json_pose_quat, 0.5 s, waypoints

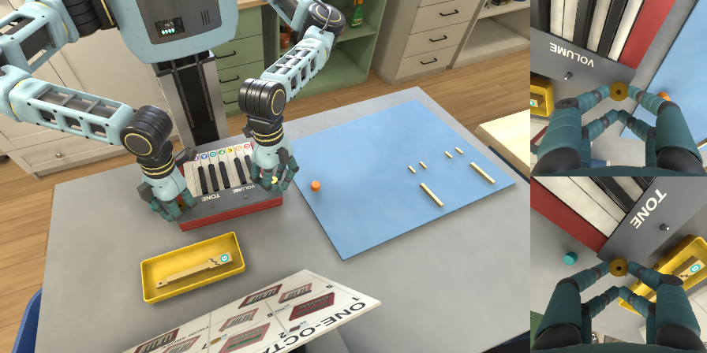R 510 -203 72, 5 -10 -99, 87 50 0, 18, tips 19 -17 130, 19 17 130, -19 6 127, -19 -6 127. L 555 33 76, 16 3 -99, -22 98 0, 18, tips 18 17 131, 19 -17 131, -19 -6 127, -19 5 126. Base. Camera 922 -153 630, -57 24 -79, 45 89 -5
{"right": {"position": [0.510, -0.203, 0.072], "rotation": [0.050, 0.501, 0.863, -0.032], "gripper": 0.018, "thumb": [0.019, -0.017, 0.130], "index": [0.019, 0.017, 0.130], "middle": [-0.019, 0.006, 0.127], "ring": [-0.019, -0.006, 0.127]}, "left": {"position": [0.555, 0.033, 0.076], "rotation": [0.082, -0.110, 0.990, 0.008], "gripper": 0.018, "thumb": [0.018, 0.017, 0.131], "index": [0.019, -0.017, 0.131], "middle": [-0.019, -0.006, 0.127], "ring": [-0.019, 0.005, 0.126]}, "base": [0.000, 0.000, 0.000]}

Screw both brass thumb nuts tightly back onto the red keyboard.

{"right": {"position": [0.511, -0.202, 0.072], "gripper": 0.003, "thumb": [0.019, -0.003, 0.125], "index": [0.019, -0.006, 0.120], "middle": [-0.019, -0.005, 0.121], "ring": [-0.019, 0.005, 0.121]}, "left": {"position": [0.557, 0.035, 0.078], "rotation": [0.083, -0.111, 0.990, 0.009], "gripper": 0.003, "thumb": [0.018, 0.002, 0.125], "index": [0.018, 0.008, 0.118], "middle": [-0.019, 0.005, 0.121], "ring": [-0.019, -0.006, 0.120]}}
